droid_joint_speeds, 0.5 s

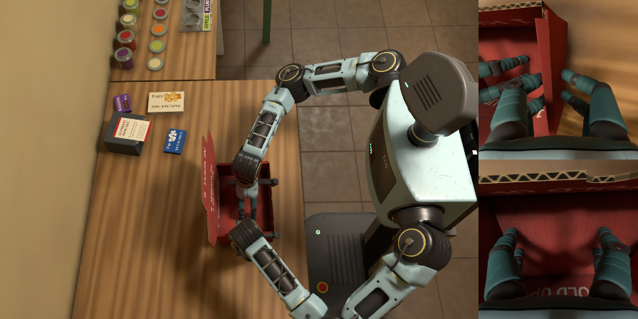R joints 60 19 -78 90 62 -91 -24, 448 -31 874, 1 0 -100, -1 100 0, 112, tips 19 -66 131, 19 66 131, -19 66 131, -19 -66 131. L joints 46 39 -57 103 67 -86 -37, 453 109 899, 2 -26 -97, -2 97 -26, 6, tips 18 10 127, 19 -12 128, -19 -12 128, -19 10 127. Torso joints 740. Base. Camera 439 514 2184, 2 -46 -89, -100 0 -3

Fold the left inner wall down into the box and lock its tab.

[0.08, 0.12, 0.25, 0.26, 0.19, -0.18, 0.26, 0.10, 0.000, -0.001, -0.002, 0.000, 0.001, -0.003, 0.000, 0.000, 0.000, 0.000, 0.000, 0.000, -0.01, 0.01, 0.00, 0.03, -0.01, 0.00, 0.02, 1.00, 0.000, -0.002, -0.002, 0.000, 0.002, -0.002, 0.000, 0.002, -0.002, 0.000, -0.001, -0.002, 0.001, 0.000, 0.000, 0.000]
